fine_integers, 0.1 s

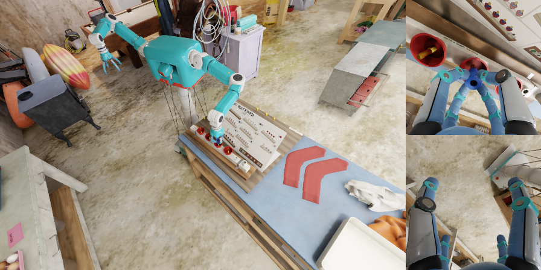R 310 -374 1236, 1 1 -100, 1 100 1, 126, tips 0 -73 123, 72 0 123, 0 72 123, -72 0 123. L 390 594 969, 1 0 -100, -86 51 -1, 19, tips 0 16 123, 17 0 123, 0 -16 122, -17 0 123. Base. Camera 923 964 1849, -46 -42 -78, -53 83 -14
30962,-37411,123613,223,31295,197,12610,0,-7259,12320,7243,0,12326,0,7242,12326,-7246,0,12324,38958,59442,96868,-15452,27304,-109,1949,0,1650,12293,1663,0,12257,0,-1639,12249,-1656,0,12276,0,0,0

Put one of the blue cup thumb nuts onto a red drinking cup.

30959,-37420,123611,223,31292,201,12610,0,-7253,12323,7235,0,12329,0,7235,12329,-7235,0,12329,38924,59393,95445,-14976,27574,-107,411,0,441,11694,346,-100,11637,400,60,11349,-156,-200,11476,15,0,-1
